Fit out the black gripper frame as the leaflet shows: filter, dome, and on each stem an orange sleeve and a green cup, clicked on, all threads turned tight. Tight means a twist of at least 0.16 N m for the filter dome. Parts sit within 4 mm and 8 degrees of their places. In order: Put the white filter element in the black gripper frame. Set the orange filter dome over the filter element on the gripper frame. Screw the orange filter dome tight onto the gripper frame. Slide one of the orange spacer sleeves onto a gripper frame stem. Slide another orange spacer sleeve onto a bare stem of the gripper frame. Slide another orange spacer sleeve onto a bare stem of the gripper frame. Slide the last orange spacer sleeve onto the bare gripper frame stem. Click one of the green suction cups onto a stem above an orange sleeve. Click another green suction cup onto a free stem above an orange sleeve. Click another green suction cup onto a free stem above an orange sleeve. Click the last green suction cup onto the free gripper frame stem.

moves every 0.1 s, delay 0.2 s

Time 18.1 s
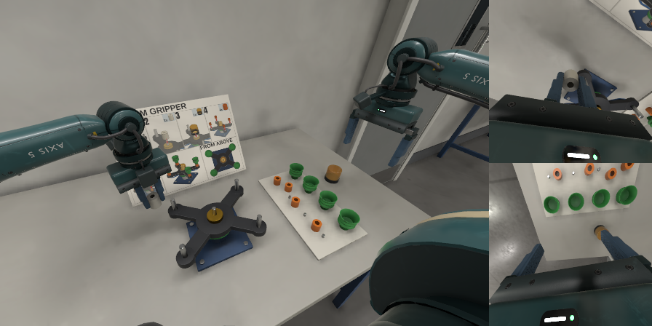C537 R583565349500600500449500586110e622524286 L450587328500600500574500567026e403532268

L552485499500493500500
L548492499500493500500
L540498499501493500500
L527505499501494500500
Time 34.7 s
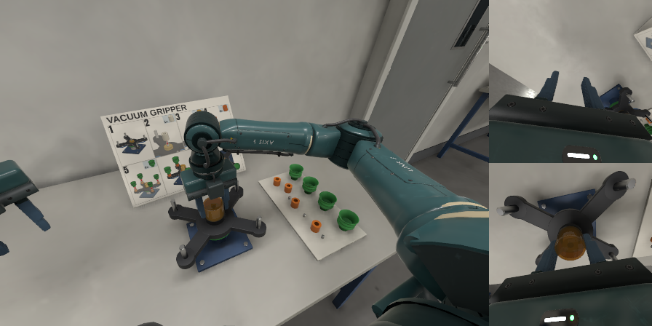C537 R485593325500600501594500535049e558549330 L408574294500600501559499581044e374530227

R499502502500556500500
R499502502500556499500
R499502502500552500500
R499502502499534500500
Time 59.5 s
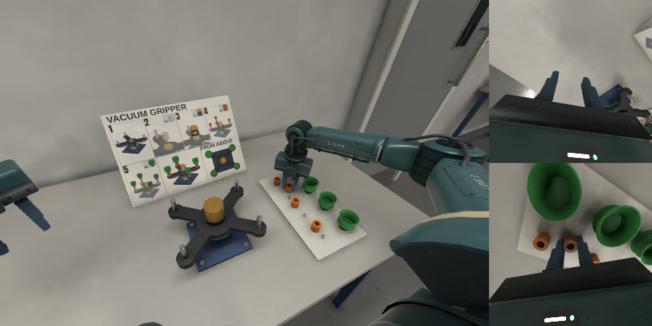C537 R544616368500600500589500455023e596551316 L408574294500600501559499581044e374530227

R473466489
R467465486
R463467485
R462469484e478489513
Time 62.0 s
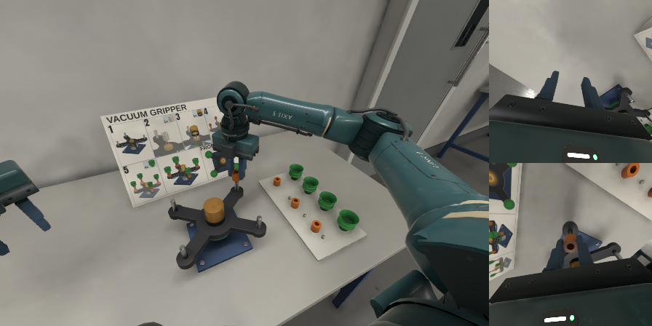C537 R499587350500600500589500454023e569544329 L408574294500600501559499581044e374530227

R500515500
R500515500
R500514500
R500511500
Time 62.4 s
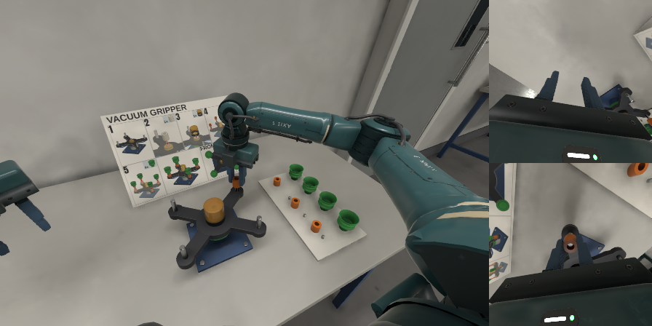C537 R499593351500600500589500455023e569547328 L408574294500600501559499581044e374530227

R500508500
R500505500
R500503500
hold
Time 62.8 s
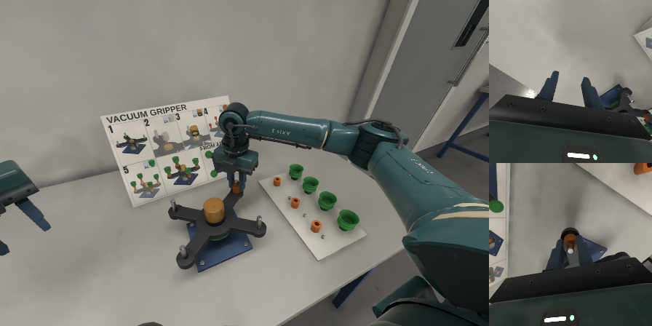C537 R499598351500600500589500455023e569549328 L408574294500600501559499581044e374530227

hold
R500502500500500500519
R500501500
R500500500
R500497500
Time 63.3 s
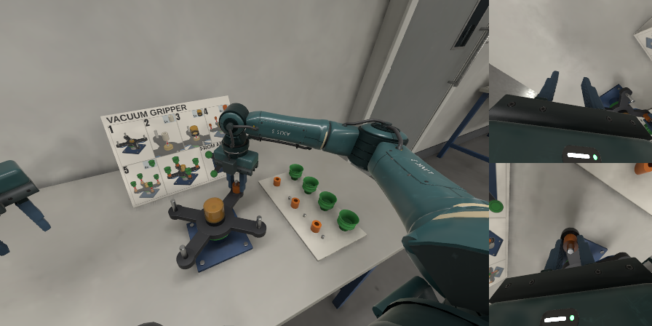C537 R499598351500600500589500455031e569549328 L408574294500600501559499581044e374530227

R500491500
R501484501
R505473504
R511466508
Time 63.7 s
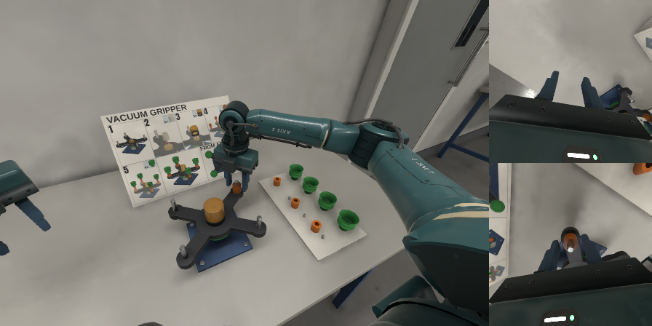C537 R499596351500600500589500455042e569548328 L408574294500600501559499581044e374530227

R522467516
R532474525
R539485530
R541496532
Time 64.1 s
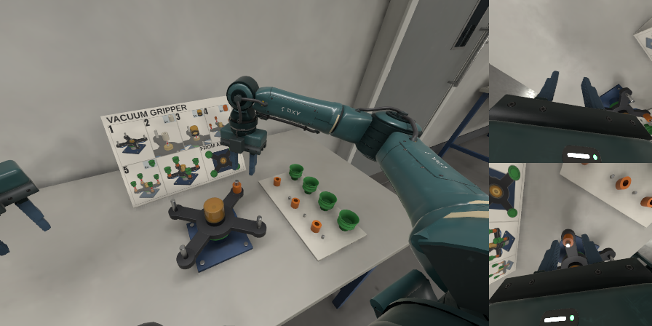C537 R505583356500600500589500454042e572543328 L408574294500600501559499581044e375530227

R542507532
R540516531
R536527527
R530535523
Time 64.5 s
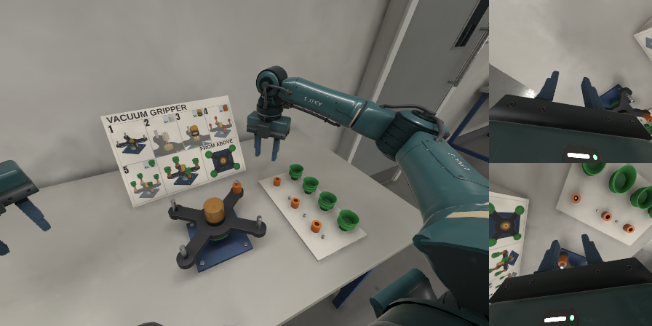C537 R523582369500600500589500454042e581541325 L408574294500600501559499581044e374530227

R521537516
R511533509
R504526503
R501518501
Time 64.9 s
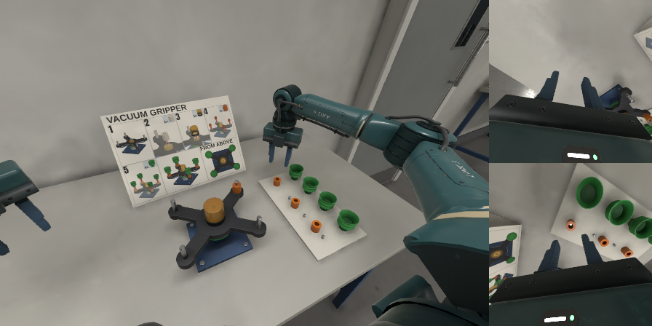C537 R534596377500600500589500455042e585546323 L408574294500600501559499581044e374530227

R500509500
R500503500
hold
R500500500
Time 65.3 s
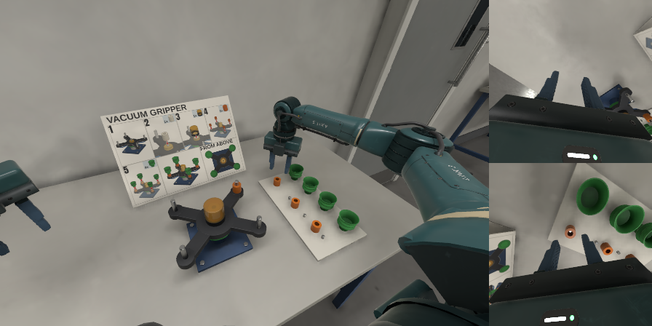C537 R535603377500600500589500455042e585549323 L408574294500600501559499581044e374530227

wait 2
R500509500
R500519500
R500526500
R500526499
R500521499
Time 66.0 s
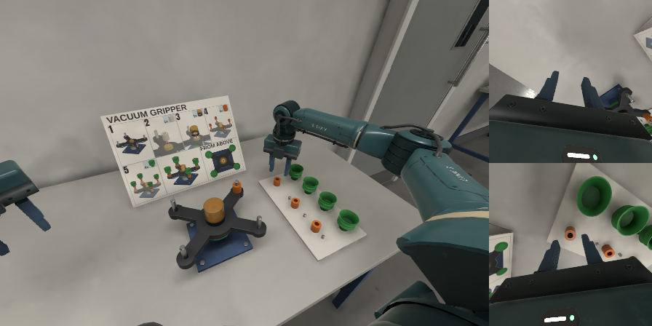C537 R535606378500600500589500455042e585550323 L408574294500600501559499581044e374530227

R500515500500500500476
R500508500
R500504500
hold
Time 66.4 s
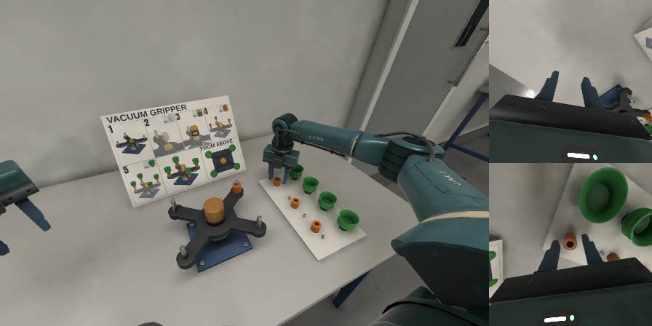C537 R535615377500600500589500455040e584553322 L408574294500600501559499581044e374530227

hold
hold
hold
R500491500500500500490
R499481500
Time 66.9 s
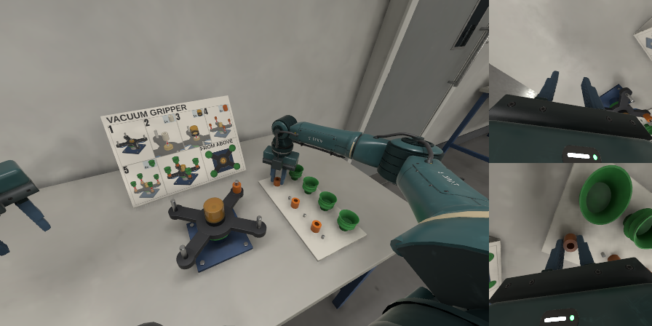C537 R535616377500600500589500455025e584554322 L408574294500600501559499581044e374530227

R494469497
R487463492
R476461486
R467463480
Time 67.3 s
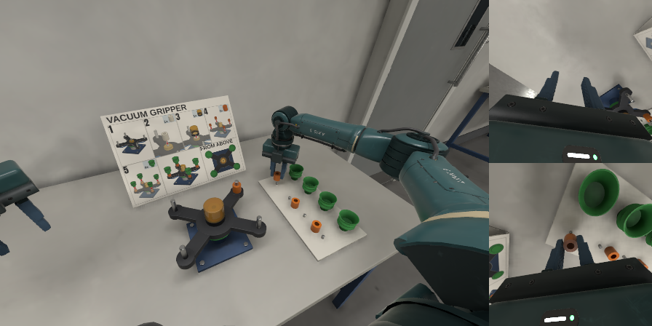C537 R534607376500600500589500455025e585551322 L408574294500600501559499581044e374530227

R462468477
R459472475
R457476474
R456479473
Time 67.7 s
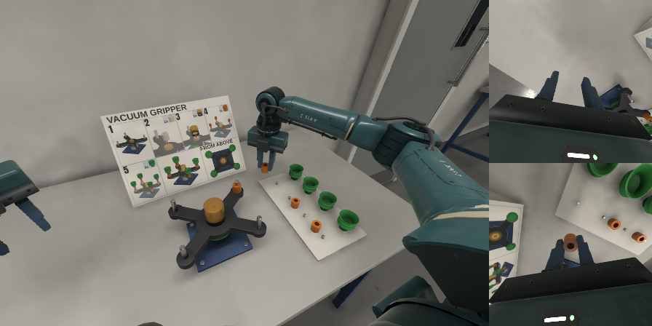C537 R519592368500600500589500455025e581547325 L408574294500600501559499581044e374530227

R456482473
R455483473
R454485472e466491506
R454487472e464485505
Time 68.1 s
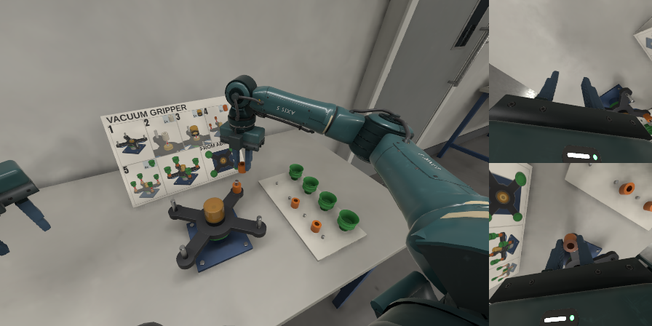C537 R500584357500600500589500455025e569544329 L408574294500600501559500581044e374530227

R454489472e461487503
R453490472500500500500e459490500 Le500499499
R453492471
R454495472
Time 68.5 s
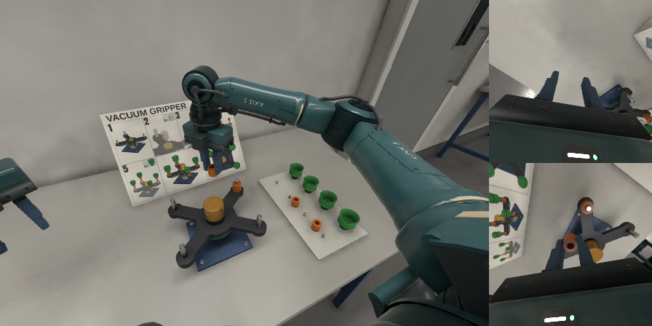C537 R480577345500600500589500455025e554538331 L408573294500600501559499581044e375529227

R458498475
R465501479
R477506486
R488510492
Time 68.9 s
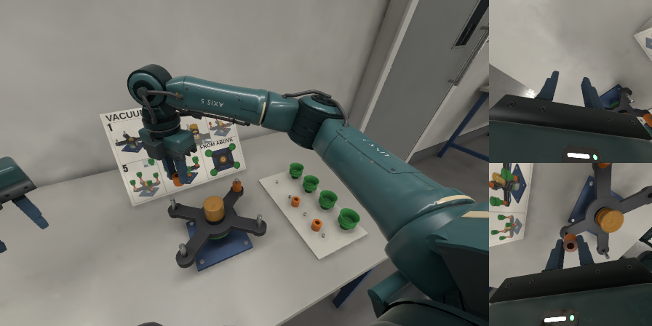C537 R462575334500600500589500455025e536535329 L408572294500600501559499581044e375529227

R495509497
R499505499
R500502500
hold
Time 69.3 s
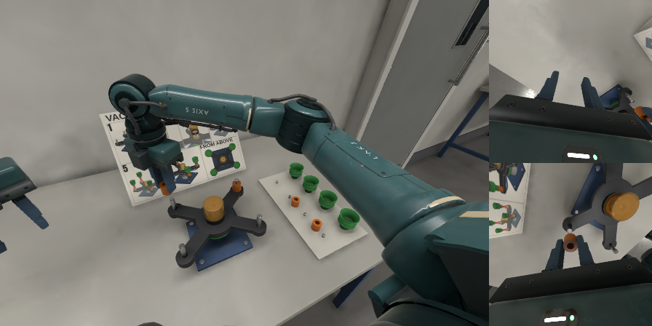C537 R457578331500600500589500455025e530537327 L408572294500600501559499581044e375529227

R500501500
hold
hold
hold
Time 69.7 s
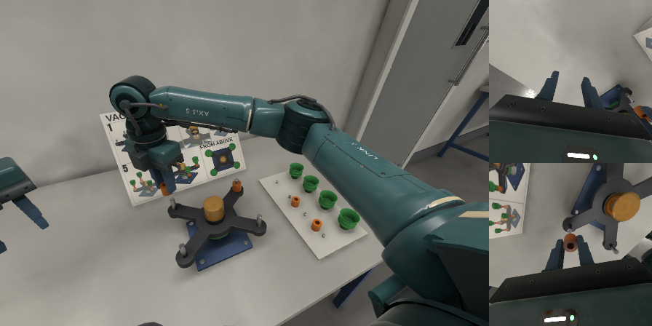C537 R457579331500600500589500455025e530537327 L408572294500600501559499581044e375529227

R501508502
R502517504
R502519503
R501516502
R500514500
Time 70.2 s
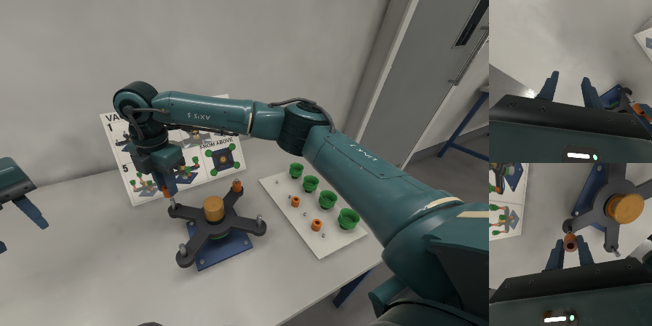C537 R457582332500600500589500455025e530539327 L408572294500600501559499581044e375529227

R500514500
R500514500
R500515500
R500514500
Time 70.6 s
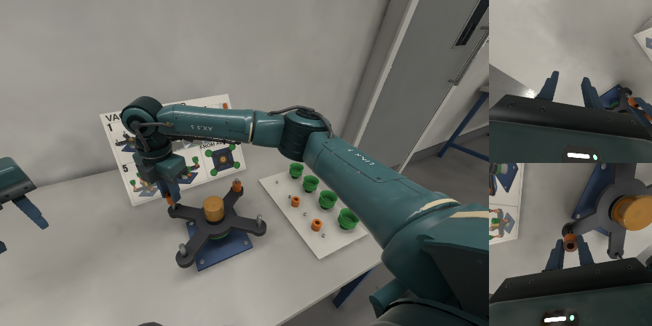C537 R457589332500600500589500455025e531542327 L408572294500600501559499581044e375529227

R500512500
R500508500
R500505500
hold
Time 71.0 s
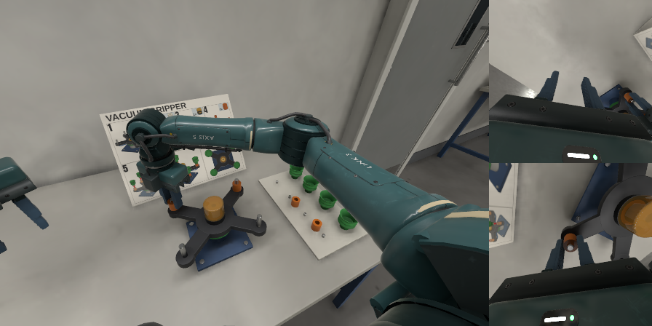C537 R457595332500600500589500455025e531545327 L408572294500600501559499581044e375529227

R500501500
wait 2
R500500500500500500517
R500499500
R500498500
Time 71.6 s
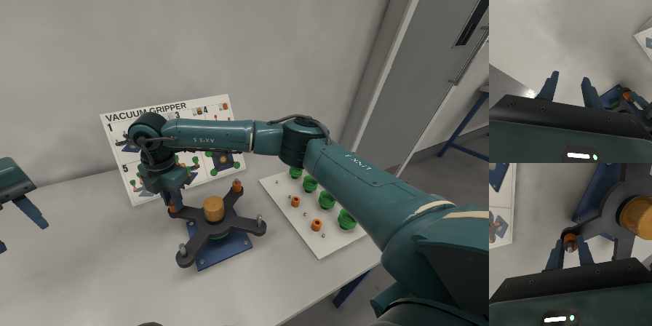C537 R457596332500600500589500455025e531546327 L408572294500600501559499581044e375529227

R500496500
R500491500
R501484500
R510475502
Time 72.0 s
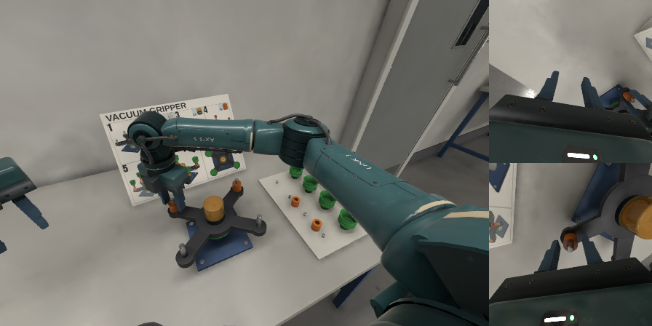C537 R457595332500600500589500455042e531545327 L408572294500600501559499581044e375529227

R522469505
R536471509
R546477511
R553485512
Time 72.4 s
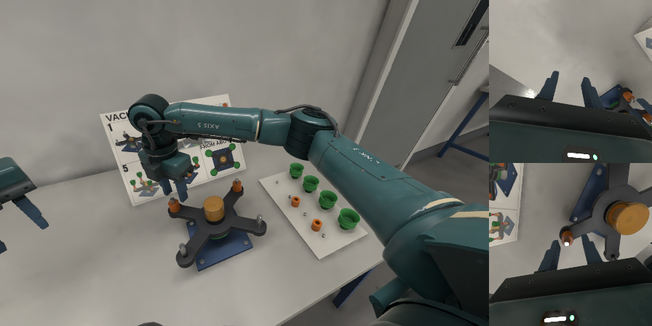C537 R460587333500600500589500455042e536541329 L408572294500600501559499581044e375529227

R555490513
R556495513
R555498513
R556502513
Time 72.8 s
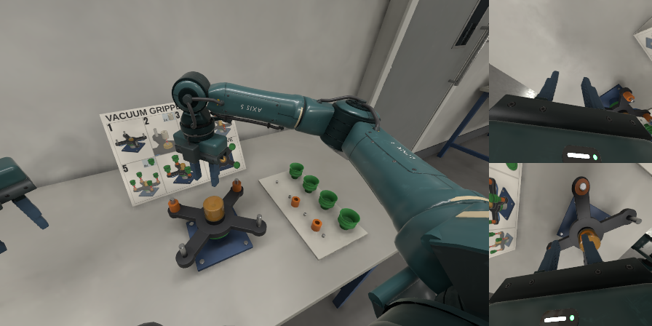C537 R483578338499600500589501454042e556538330 L408572294500600501559499581044e375529227

R556504513
R555507512
R554510512
R554514512
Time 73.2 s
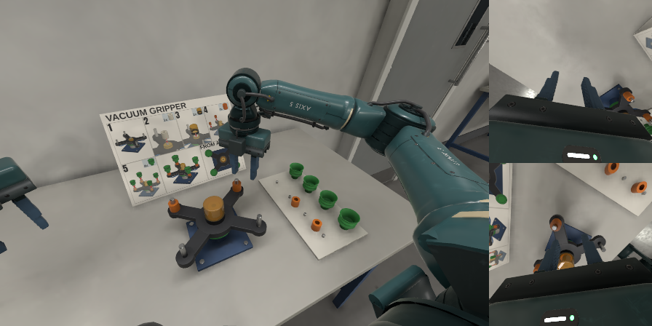C537 R504578342499600500589501455042e578539326 L408572294500600501559499581044e375529227

R553517512
R550522512
R546527511
R535531508
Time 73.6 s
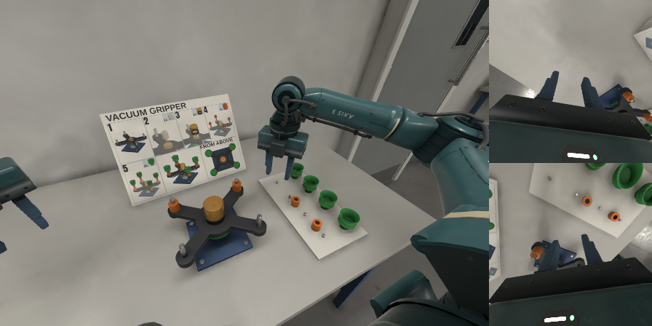C537 R530584348500600500589500455042e596542317 L408572294500600501559499581044e375529227

R522531505
R510525502
R504518501
R501510500
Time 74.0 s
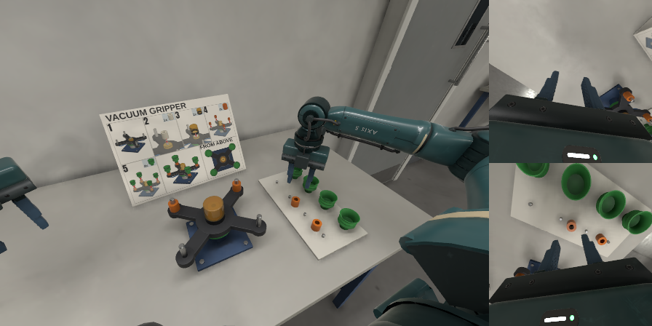C537 R545596351500600500589500455042e606544309 L408572294500600501559499581044e375529227

hold
R499500500
hold
hold
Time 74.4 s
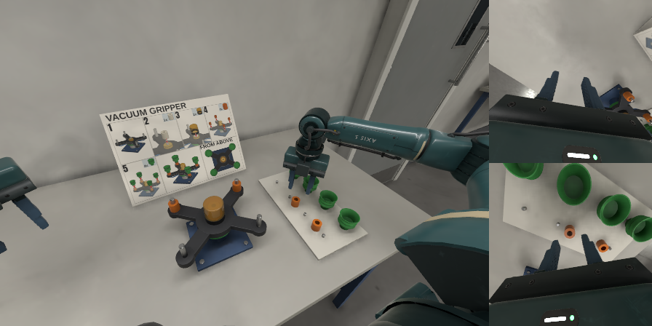C537 R546601351500600500589500455042e607545308 L408572294500600501559499581044e375529227

R500500500
R500502500
R499510500
R499519501
R499525500
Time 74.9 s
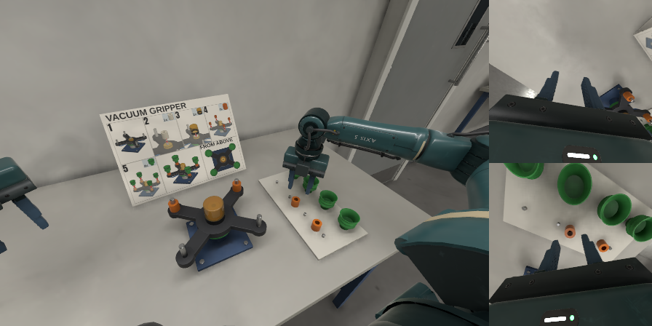C537 R546601351500600500589500455042e607545308 L408572294500600501559499581044e375529227

R500525500
R500521500e500502500
R500515500500500500476
R499508500
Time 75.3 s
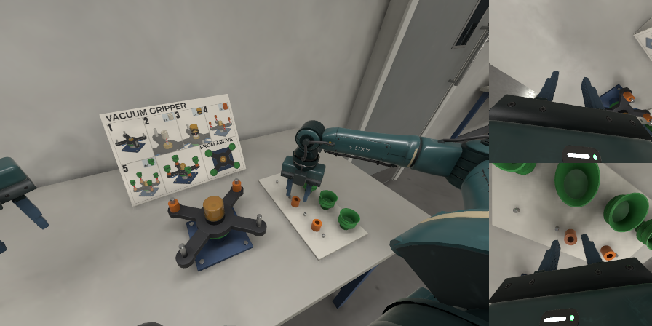C537 R546609352500600500589500455042e606548309 L408572294500600501559499581044e375529227

hold
R500501500
hold
hold
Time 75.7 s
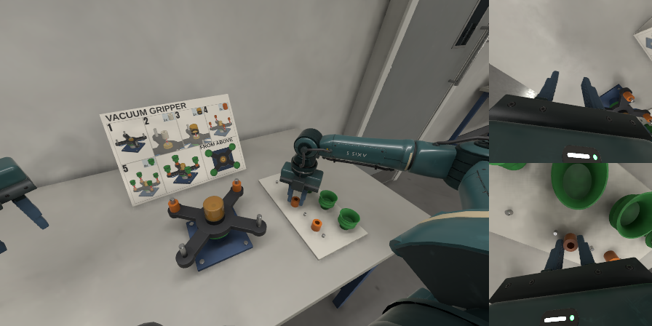C537 R546615352500600500589500455026e605548309 L408572294500600501559499581044e375529227

hold
R500500500500500500490
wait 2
R500492500
R499483499
R494474494
R488469488
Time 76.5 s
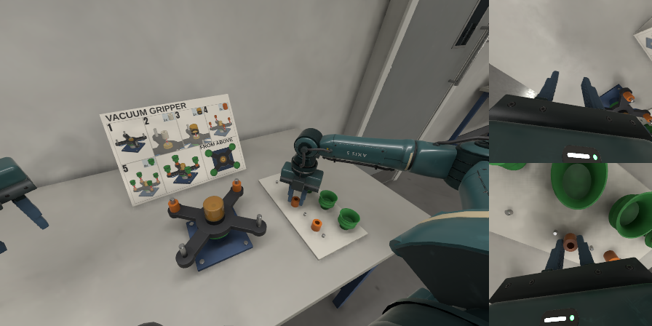C537 R546614351500600500589500455025e605548309 L408572294500600501559499581044e375529227

R482466481
R477466477
R474468474
R473469473
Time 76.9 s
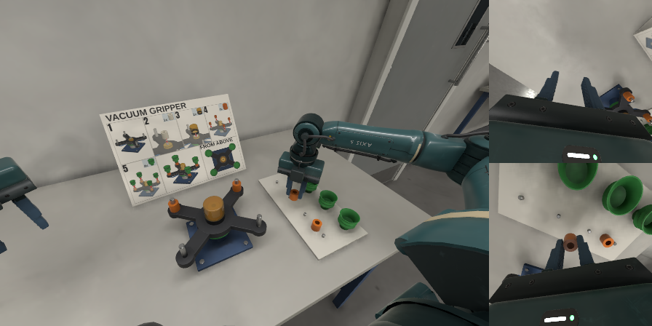C537 R541601347500600500589500455025e605545310 L408572294500600501559499581044e375529227

R472471471
R471472471e482490515
R471474471e478490516
R471475471
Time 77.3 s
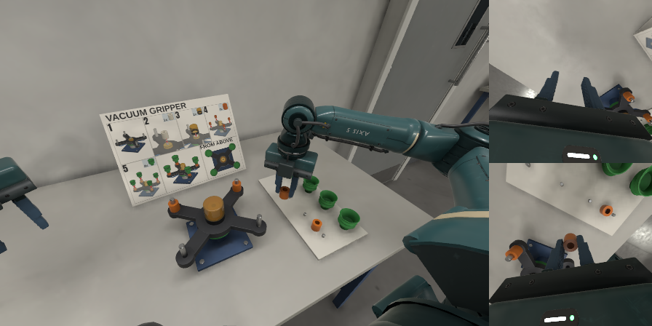C537 R529588335500600500589500455025e600543314 L408572294500600501559500581044e375529227

R473480472
R477486476500500500500
R485497484
R492505491
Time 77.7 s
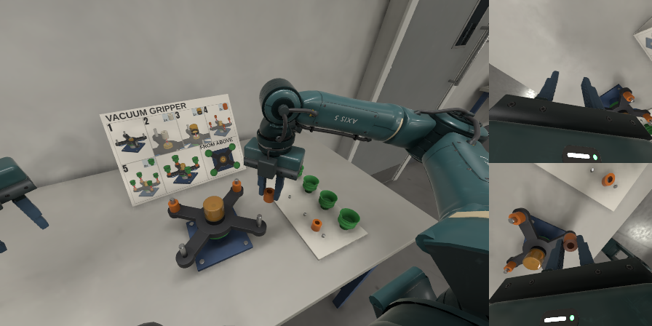C537 R517578323500600500589500455025e590539321 L408572294500600501559499581044e375529227

R497507497
R499504499
R499502500
hold
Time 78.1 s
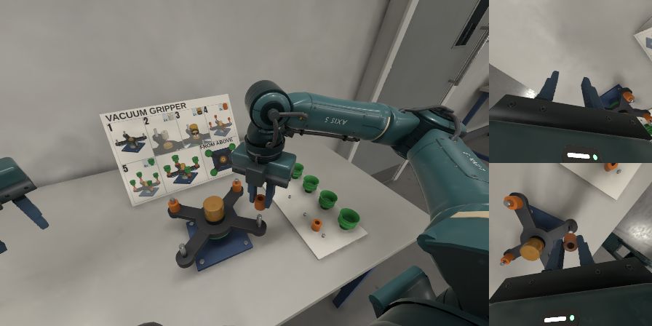C537 R512578319500600500589500454025e585539324 L408572294500600501559500581044e375529227

hold
hold
R501509500
R501518499
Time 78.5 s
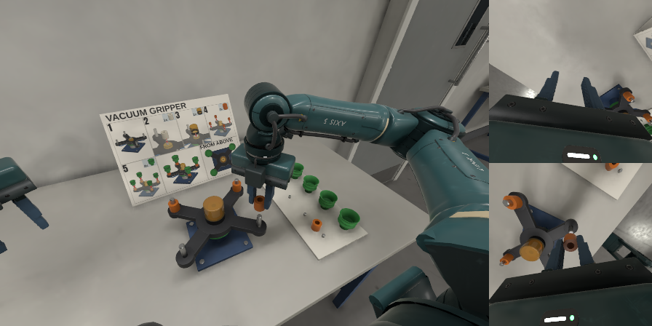C537 R512579319500600500589500455025e585540324 L408572294500600501559499581044e375529227

R500519499
R500515500
R500514500
R500514500
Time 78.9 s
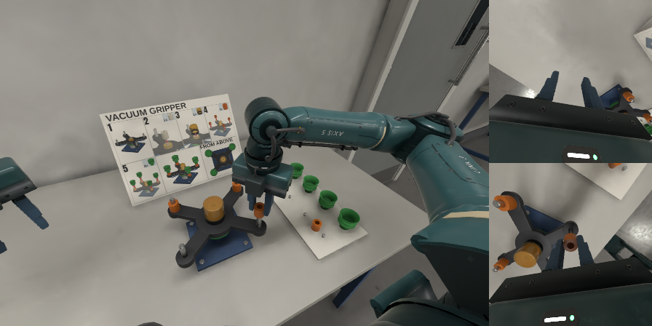C537 R512585318500600500589500455025e585542323 L408572294500600501559499581044e375529227

R500515500
R500515500
R500514500
R500511500
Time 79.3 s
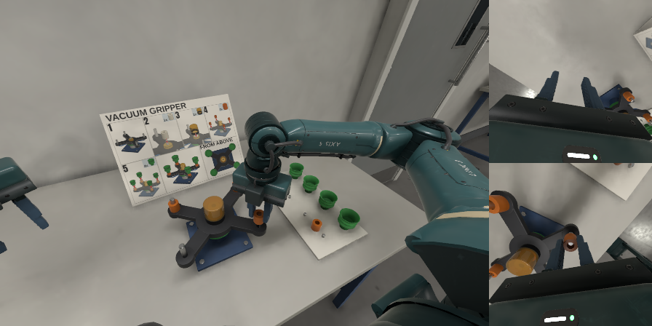C537 R512590318500600500589500455025e586545323 L408572294500600501559499581044e375529227

R500508500
R500506500
hold
hold
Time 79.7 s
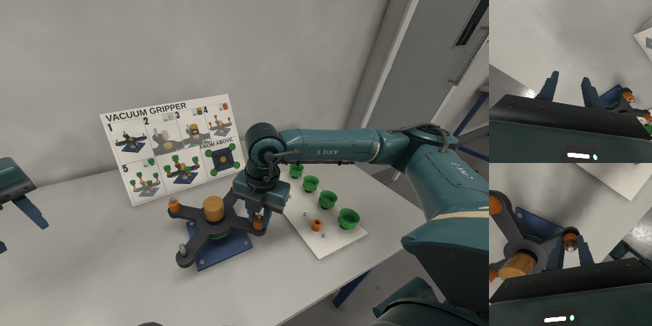C537 R512596318500600500589500455025e586547322 L408572294500600501559499581044e375529227

hold
R500500500500500500517
R500499500
R500498500
R500497500
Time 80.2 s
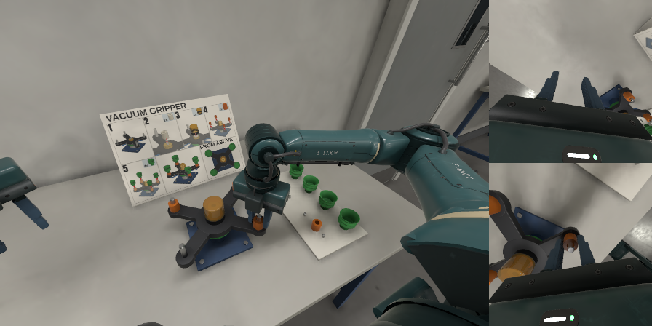C537 R512596318500600500589500455032e586547322 L408572294500600501559499581044e375529227

R500493500
R501487500
R507478502500499500500
R517472505500497500500
